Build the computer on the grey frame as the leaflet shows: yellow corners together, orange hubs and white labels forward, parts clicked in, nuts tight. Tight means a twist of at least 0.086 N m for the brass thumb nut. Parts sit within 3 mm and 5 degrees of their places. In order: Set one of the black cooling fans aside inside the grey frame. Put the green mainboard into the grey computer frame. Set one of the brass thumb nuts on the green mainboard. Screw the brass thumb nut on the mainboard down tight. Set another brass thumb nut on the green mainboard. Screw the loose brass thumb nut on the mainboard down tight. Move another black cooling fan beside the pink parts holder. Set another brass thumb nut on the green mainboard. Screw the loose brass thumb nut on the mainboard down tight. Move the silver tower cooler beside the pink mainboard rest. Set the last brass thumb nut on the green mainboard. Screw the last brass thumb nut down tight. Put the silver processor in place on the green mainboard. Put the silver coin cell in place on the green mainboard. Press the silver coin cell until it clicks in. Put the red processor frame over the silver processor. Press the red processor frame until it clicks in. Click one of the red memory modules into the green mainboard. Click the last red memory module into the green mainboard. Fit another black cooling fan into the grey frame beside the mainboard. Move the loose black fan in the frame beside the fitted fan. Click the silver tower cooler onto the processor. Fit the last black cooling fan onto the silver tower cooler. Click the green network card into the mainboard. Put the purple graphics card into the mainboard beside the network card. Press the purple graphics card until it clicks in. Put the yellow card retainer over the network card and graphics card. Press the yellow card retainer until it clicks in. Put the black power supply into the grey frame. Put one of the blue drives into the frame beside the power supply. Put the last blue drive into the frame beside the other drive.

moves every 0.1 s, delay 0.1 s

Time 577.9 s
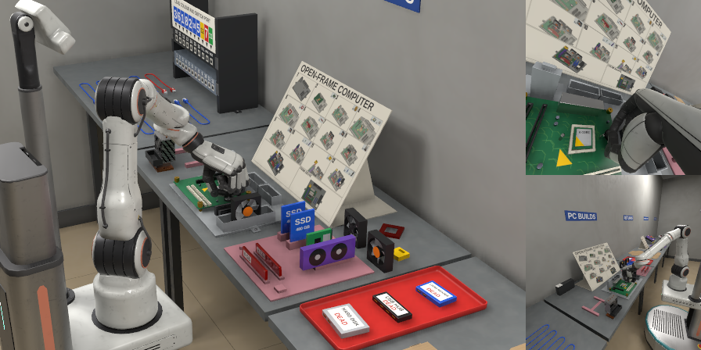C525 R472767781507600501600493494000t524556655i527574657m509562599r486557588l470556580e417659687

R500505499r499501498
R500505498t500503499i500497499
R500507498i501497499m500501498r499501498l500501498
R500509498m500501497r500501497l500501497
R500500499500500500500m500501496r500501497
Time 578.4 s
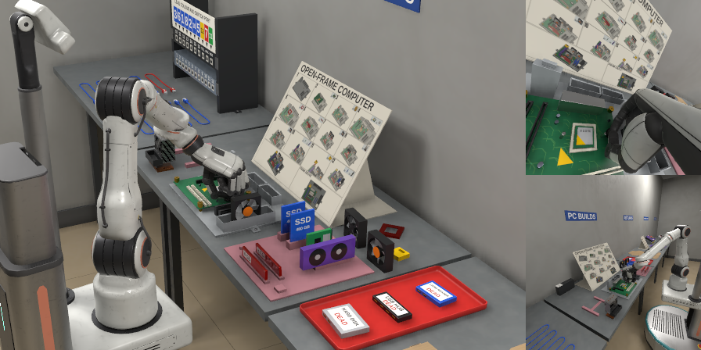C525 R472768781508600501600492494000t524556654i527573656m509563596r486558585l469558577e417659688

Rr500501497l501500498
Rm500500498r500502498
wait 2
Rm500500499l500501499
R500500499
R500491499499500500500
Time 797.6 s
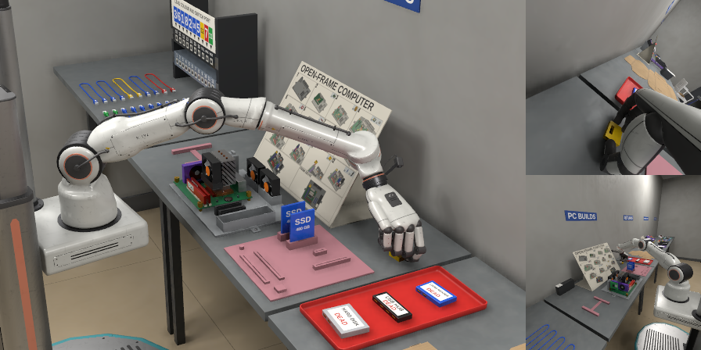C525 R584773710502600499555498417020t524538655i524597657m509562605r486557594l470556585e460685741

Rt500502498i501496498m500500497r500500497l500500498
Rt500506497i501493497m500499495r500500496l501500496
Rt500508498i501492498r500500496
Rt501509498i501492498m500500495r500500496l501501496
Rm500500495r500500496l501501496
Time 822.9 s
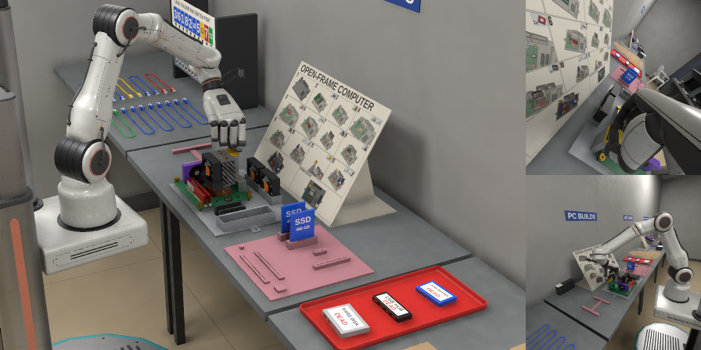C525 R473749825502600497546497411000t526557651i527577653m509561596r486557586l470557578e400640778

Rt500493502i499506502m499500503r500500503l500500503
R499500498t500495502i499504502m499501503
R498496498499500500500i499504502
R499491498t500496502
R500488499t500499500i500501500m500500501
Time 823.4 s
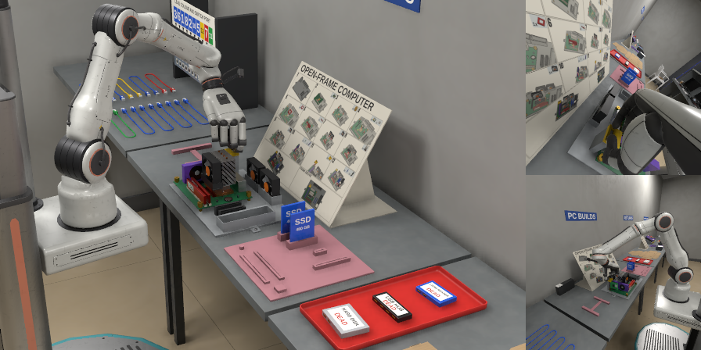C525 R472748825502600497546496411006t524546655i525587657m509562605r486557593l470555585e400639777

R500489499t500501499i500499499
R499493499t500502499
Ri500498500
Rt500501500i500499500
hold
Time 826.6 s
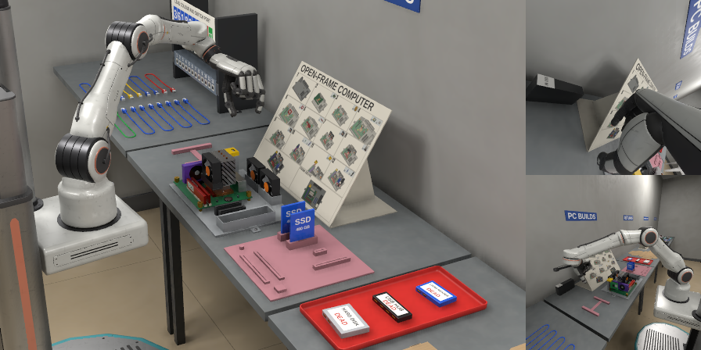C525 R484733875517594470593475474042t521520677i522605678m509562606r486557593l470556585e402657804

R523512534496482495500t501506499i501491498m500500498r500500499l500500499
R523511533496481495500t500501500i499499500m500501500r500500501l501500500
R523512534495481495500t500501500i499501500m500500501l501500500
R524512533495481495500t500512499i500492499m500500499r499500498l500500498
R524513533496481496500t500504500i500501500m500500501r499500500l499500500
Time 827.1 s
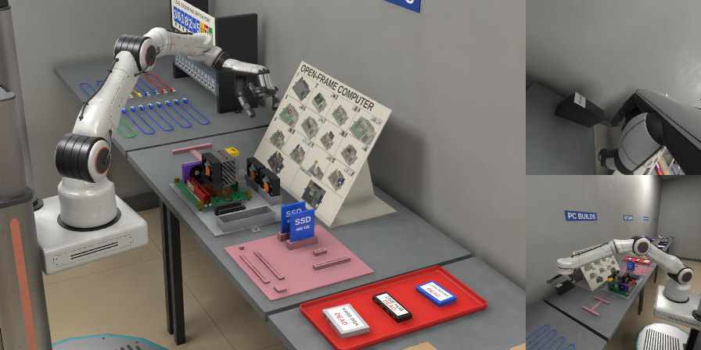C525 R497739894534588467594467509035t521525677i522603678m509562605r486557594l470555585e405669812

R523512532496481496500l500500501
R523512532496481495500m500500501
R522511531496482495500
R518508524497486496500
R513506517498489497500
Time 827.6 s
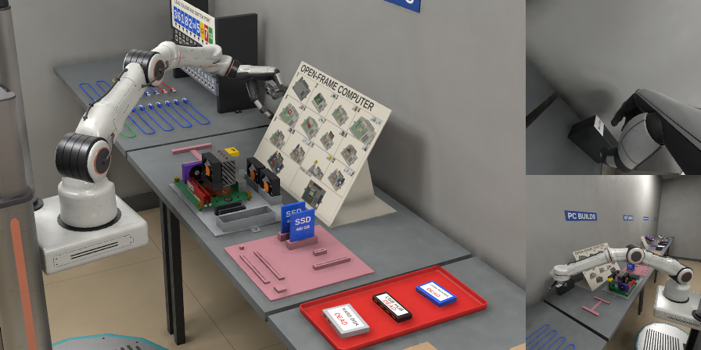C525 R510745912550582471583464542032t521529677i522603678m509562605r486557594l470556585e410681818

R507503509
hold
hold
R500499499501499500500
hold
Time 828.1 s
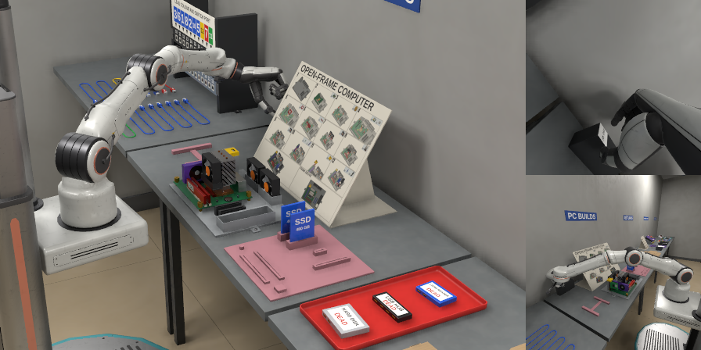C525 R513747915553581474580463548032t521529677i522604678m509562605r486557594l470556585e411685819

R500499498
R504500493
R509501485
R512502480501499501500
R512502479
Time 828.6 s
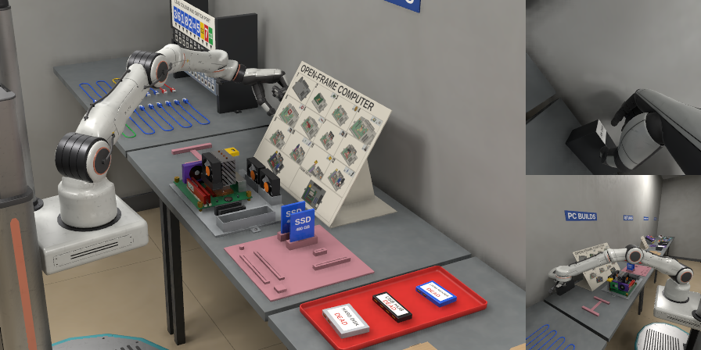C525 R515748912553581475579463548032t521529677i522604678m509562605r486557594l470556585e412682817

R510507482
R507513487
R504516493
R501514497
R499510499
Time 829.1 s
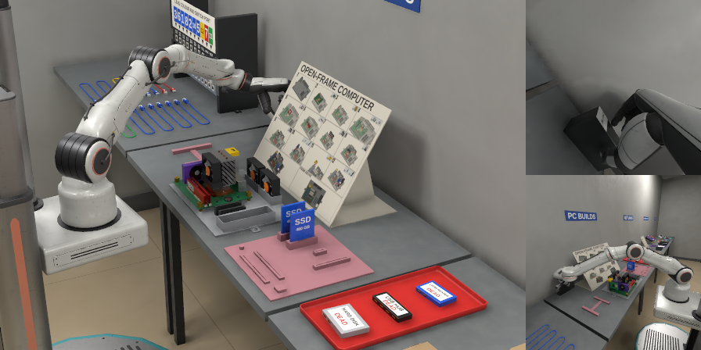C525 R520754905553581476579464549032t521529677i522604678m509562605r486557594l470556585e415678814

hold
hold
R500498498t500503500i500499500
Rt500506500i500495500
hold
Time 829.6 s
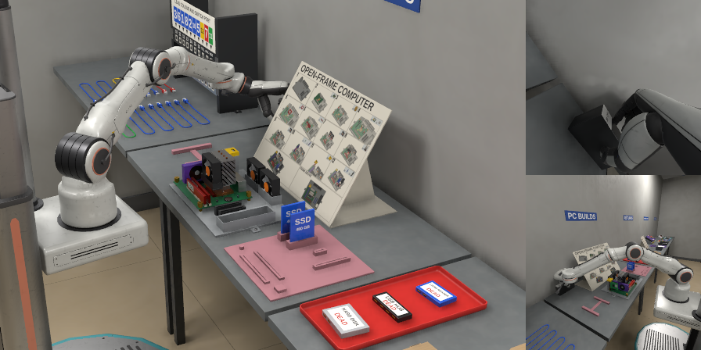C525 R520756905553581475579463549030t522531677i522603678m509562605r486557594l470556585e415679814

Rt500505500i500495500
Rt500499500i500495500
Ri500495500
Ri499495500
Rt501514497i501488497m500500499r500500499l500500498
Rt503531492i504473491m500500496r500500496l501500496
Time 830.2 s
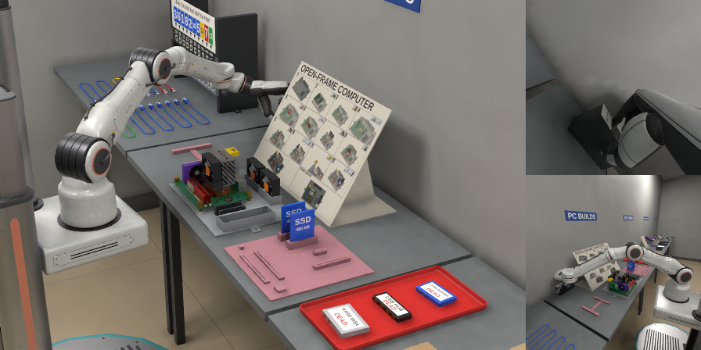C525 R520756905553581475579463549025t521532677i522596679m509561605r486557594l470556585e415679814

Rt504544485i507460483m500500495
Rt504543485i506460483m500500495r500500496l501501496
R499499500t503542485i500459483m500500495r500500496l501501496
Rt507543484m500500496r500501496
Rt514542484m500500496r500501496l500501497
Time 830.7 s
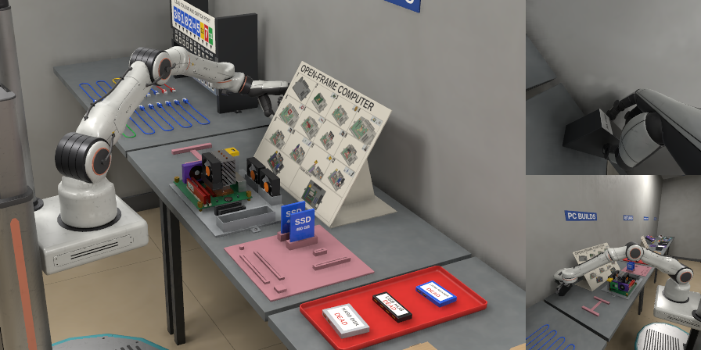C525 R519756905552582476580463548016t516538676i539589677m509562598r486557588l470557579e415679814

Rt517543484i501464485m500500496r500501496l500501497
Rm500500496r500501496l500501497
Rt513544484m500500496r500501496l500501497
R499497500i499462483m500501497r500501497l500501497
R499492499
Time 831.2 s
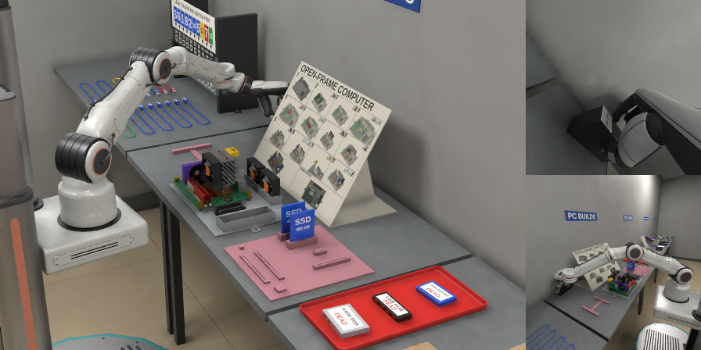C525 R520756905552582475579464549018t521537676i531592678m509562592r486558582l469558574e415679814

R498486499t512544484i502463485m500502498r499502499l500501499
R494482500t506544483i507465486
R491482500t502544483r499502499
R491483500t498544484i503463485r500502499
R493487500t500544484i499462484
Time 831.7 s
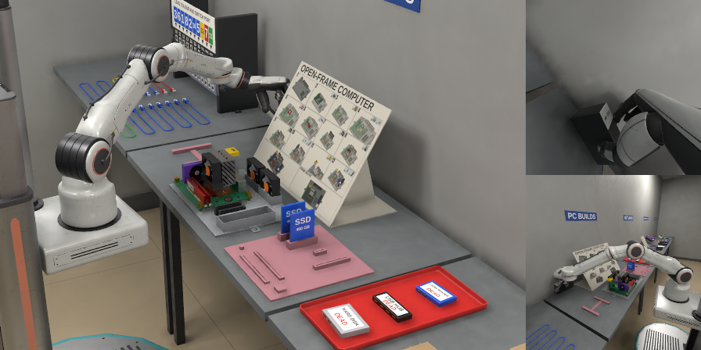C525 R518751906553581476579464549020t530536677i530592678m509564589r485560580l469560572e413676813

hold
R499496499i507464486
hold
hold
Rt501543483i498462483
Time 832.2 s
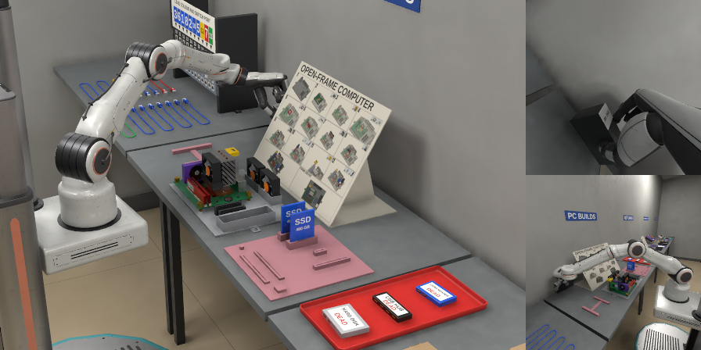C525 R516749906552581475579464549020t527537677i530592678m509564589r486561579l469560572e412675813

Rt503543484i496461483
R499495498t506543484
Rt510543484
hold
hold
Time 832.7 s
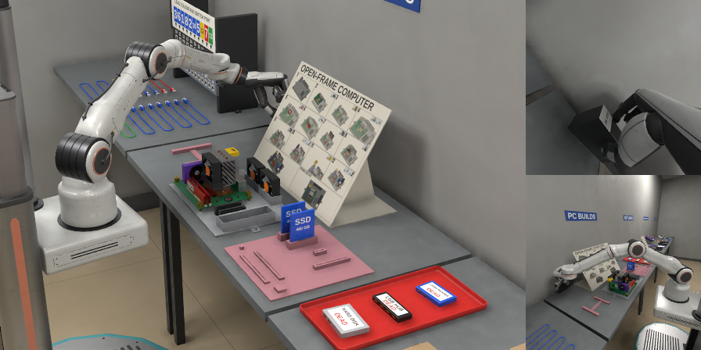C525 R516748906553581475579463549020t524537676i528592678m509564589r486561579l469560572e412674813

R499485499i501462484
R499470499
R499455499i505464485
R498449498500499500500
R494445495500496500500
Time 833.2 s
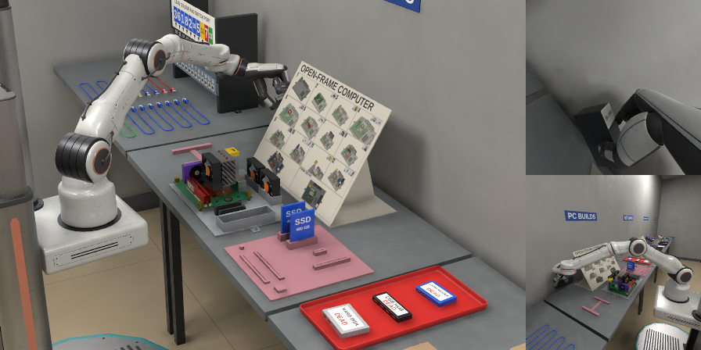C525 R516738906553581475579464549019t530537677i521592677m509564589r486561579l469560572e411671811

R488449490500493500500t499543484i504463485
R482455485499488501500
R477462481498484501500
R473469477498482501500
R469475475498480502500
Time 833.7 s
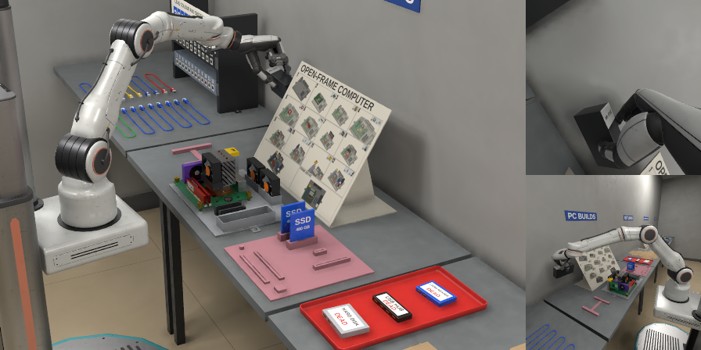C525 R509714901556581483569465563019t530537677i521592677m509564589r486561579l469560572e405652796

R468479473498479502500t498543483
R469481473498479502500
R470483475497480502500
R475485479498483503500t498543484
R482488484499487502500
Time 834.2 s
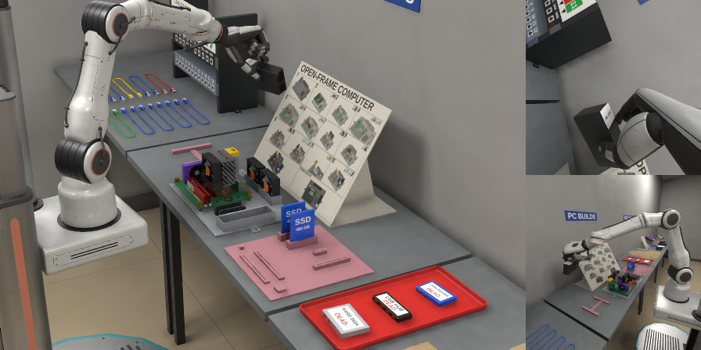C525 R493703888559581502540469586019t529537676i522592677m509564589r486561579l469560572e393635770

R487491489499490502500
R487493490499492502500t497543484
R487492490499492502500
R487491489499492501500
R488491489499492501500
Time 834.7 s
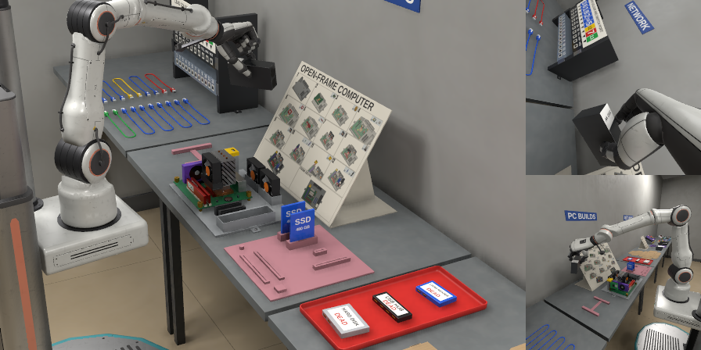C525 R485699882556582512522472593019t525537676i522592677m509564589r486561579l469560572e388632759

R487491489499491501500
R488490488499491501500
R487490488499491501500
R487491489499491501500
R488491489499491502500
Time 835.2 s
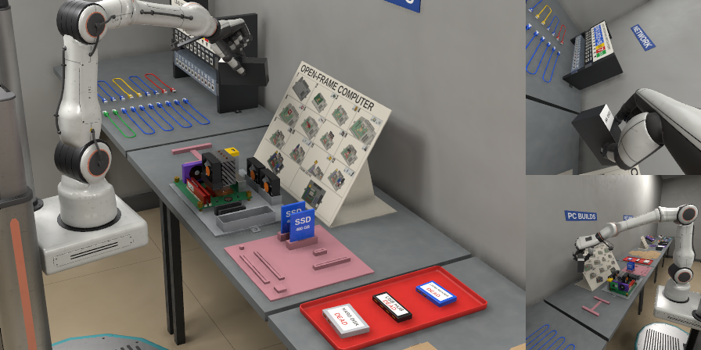C525 R478695877554582519507474596019t523537676i522592677m509564589r486561579l469560572e383630751

R487491486499490502500
R483488480498486501500
R479486475498482501500
R478486471498480501500
R479487467497479501500
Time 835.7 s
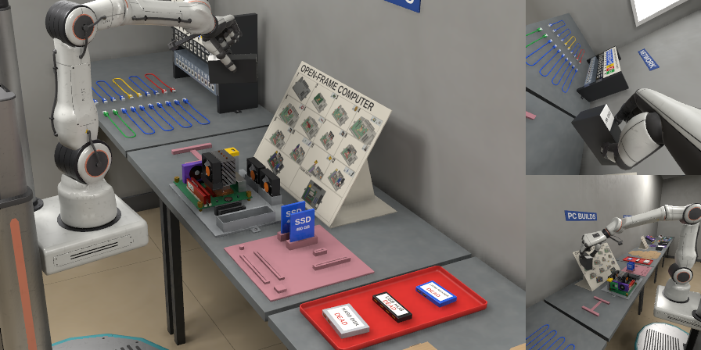C525 R469690868548583529483477596019t523537676i522592677m509564589r486561579l469560572e378630744

R481488466497479501500
R486492473497484501500
R492495482498490501500
R496497492t500543484
hold
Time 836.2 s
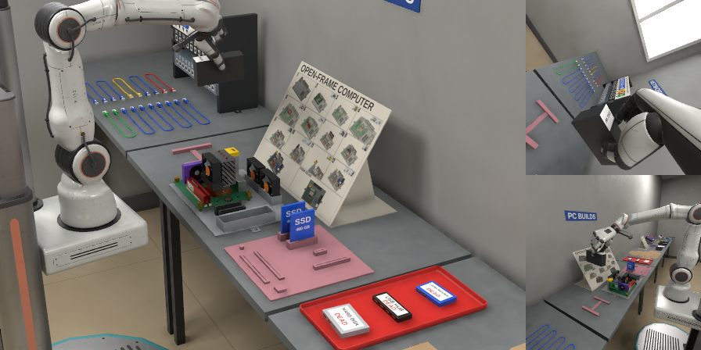C525 R461686854538583540453480586019t523537676i522592677m509564589r486561579l469560572e373630740

hold
R500498499499500501500
hold
R499498498
hold
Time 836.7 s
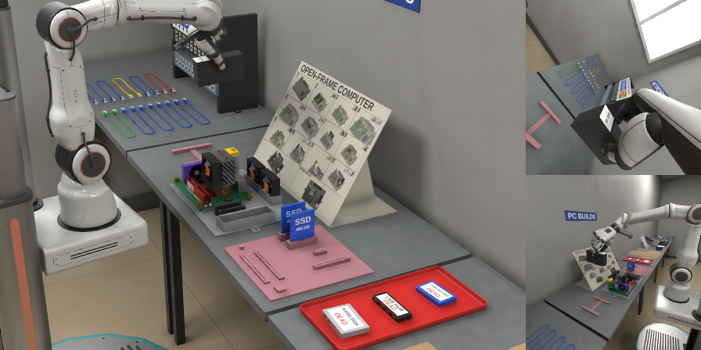C525 R460686854537584539453481586019t521537676i522592677m509564589r486561579l469560572e374630741

hold
R499498498
R499499498
hold
hold
hold
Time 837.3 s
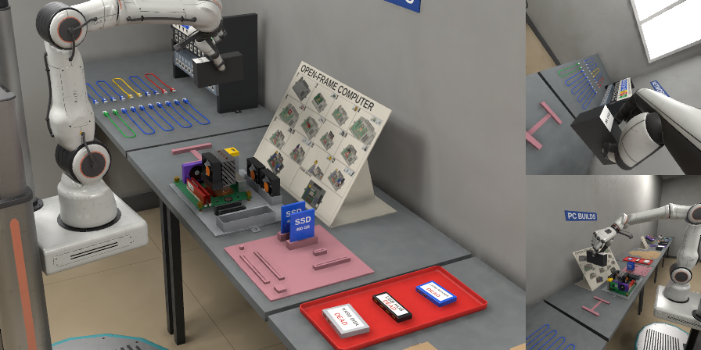C525 R460687854537585539453481586019t521537676i522592677m509564589r486561579l469560572e373630741

R499500499
R499506499e500508500
R499513498e500517500
R500519498e500521500
R500521498t504543484e500520500
R499522499e500520500
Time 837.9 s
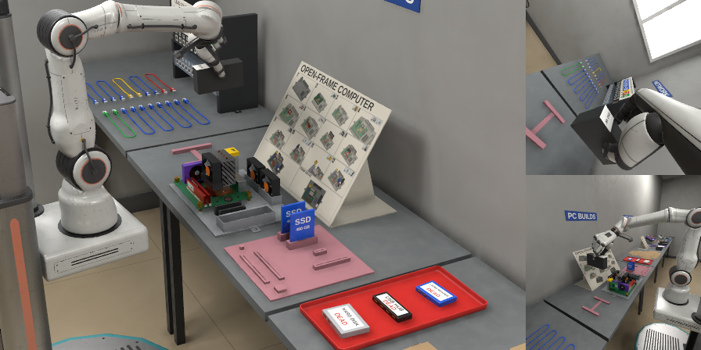C525 R460693854537585539453481586019t521537676i522592677m509564589r486561579l469560572e374636741

R499518499e500520500
R499516498e500520500
R499515498e499520500
R499517499e500520500
R499518499e500521500
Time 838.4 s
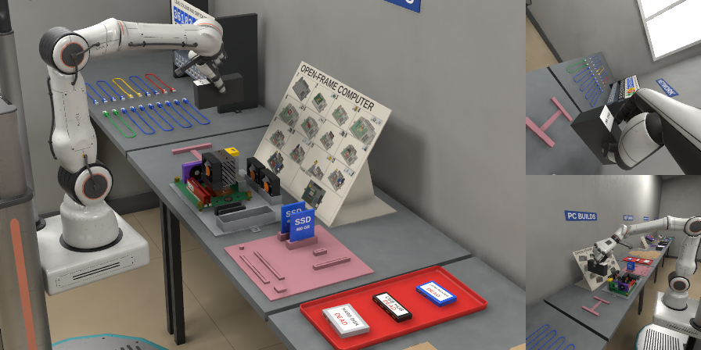C525 R460705854537585539453481586019t521537676i522592677m509564589r486561579l469560572e374647741

R500517498e500521500
R500512498e499521500
R499506498e499516500
R499499499
hold
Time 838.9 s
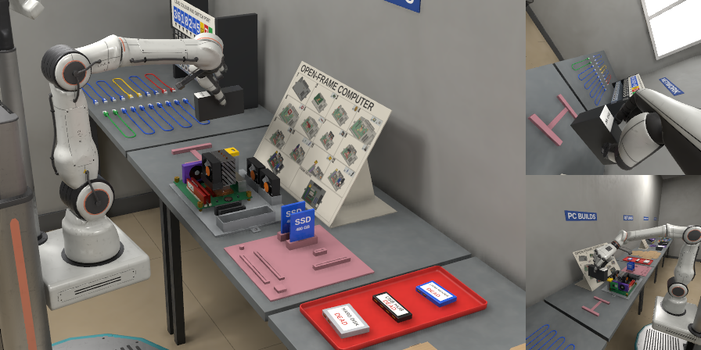C525 R460715854537585539453481586019t521537676i522592677m509564589r486561579l469560572e373658741

hold
hold
hold
B499498500
B497492500
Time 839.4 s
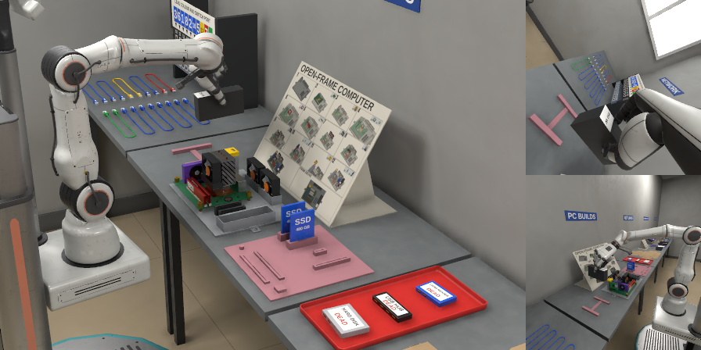C525 R460714854537585539453481586019t521537676i522592677m509564589r486561579l469560572e374658741

B493483500
B489474500
Rt505543483 B486466500
B484459500
B481453500
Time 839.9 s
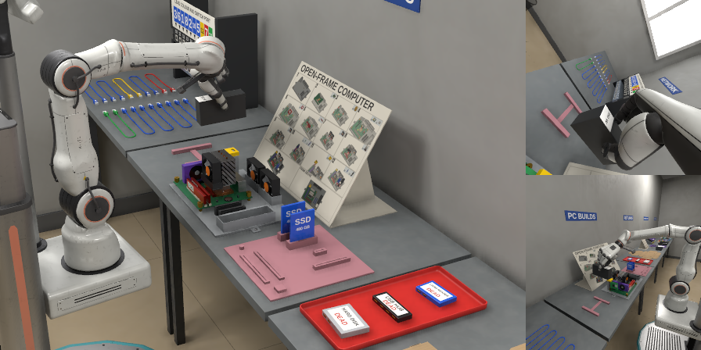C525 R462714842537585538453481586019t521537676i522592677m509564589r486561579l469560572e376658729

B479447500
B477443500
B476440500
B474438500
B474436500
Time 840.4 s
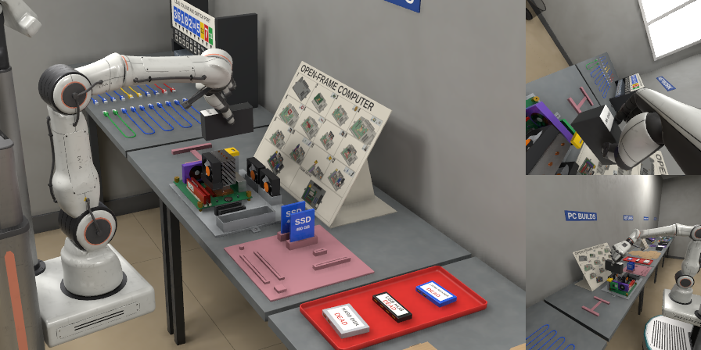C525 R469714812537585539453481586019t522537676i522592677m509564589r486561579l469560572e383658699

B475438500
B476439500
B477443500
B479448500
B481454500
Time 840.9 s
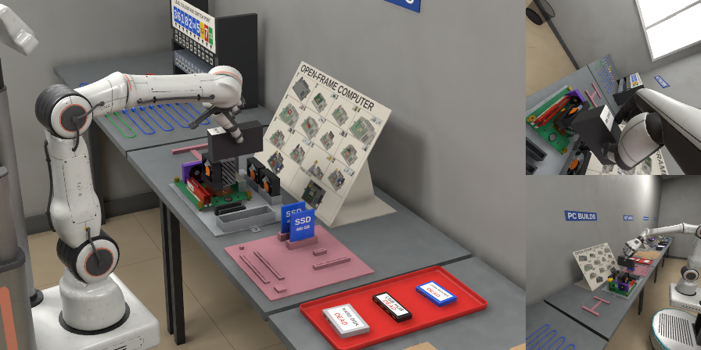C525 R477714775537585539453481586019t522537676i522592677m509564589r486561579l469560572e390658663

B483459500
B487467500
B490475500
B493483500
B497492500
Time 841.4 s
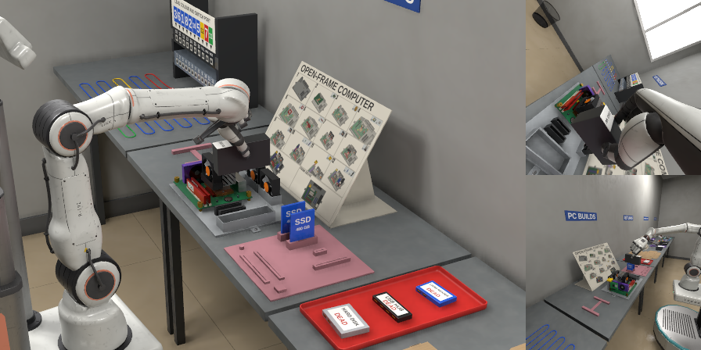C525 R481714753537584539453481586019t522537676i522592677m509564589r486561579l469560572e395658641

hold
hold
hold
hold
R500508499
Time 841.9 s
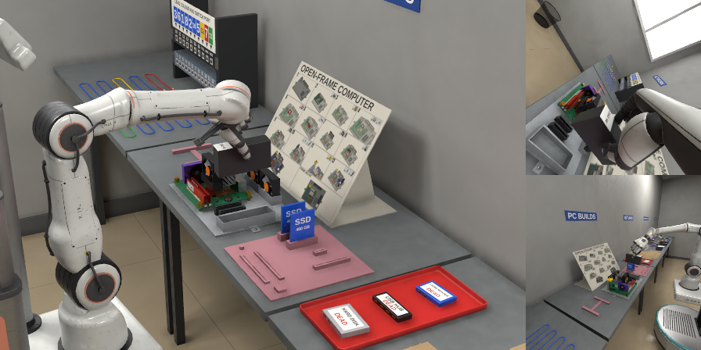C525 R482715752537585539453481586019t522537676i522592677m509564589r486561579l469560572e395658639

R502522500
R503537501
R503545501
R503545501
R503539501
